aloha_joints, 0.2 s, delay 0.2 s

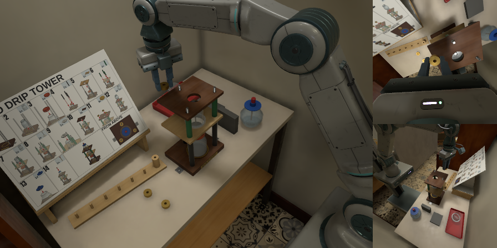R joints 2 34 16 64 -9 83 -149, 646 72 332, 0 0 -100, -32 -95 0, 26. Torso joints 434. Camera 88 473 844, 54 -46 -70, -69 -72 -7
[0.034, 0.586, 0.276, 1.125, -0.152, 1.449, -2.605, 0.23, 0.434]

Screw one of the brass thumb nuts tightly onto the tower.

[0.127, 0.600, 0.332, 1.094, -0.184, 1.473, -2.962, 0.00, 0.434]
